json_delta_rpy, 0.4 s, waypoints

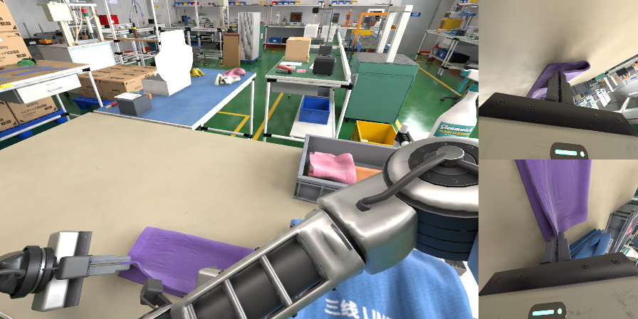R 291 95 31, 63 -12 -77, 77 15 62, 3. L 271 331 32, 64 -38 -67, 77 36 53, 3. Base. Head 20 34. Camera 123 30 447, 77 28 -57, 34 -94 0

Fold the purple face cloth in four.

{"right": {"position": {"x": -2.0, "y": 0.1, "z": -1.5}, "rotation": {"roll": -0.5, "pitch": -0.4, "yaw": 0.2}, "grip": 0.00}, "left": {"position": {"x": -2.3, "y": 0.2, "z": -2.1}, "rotation": {"roll": 0.2, "pitch": -0.5, "yaw": 0.5}, "grip": 0.00}, "base": {"forward": 0.1, "left": 0.0, "turn_left": 0.0}}
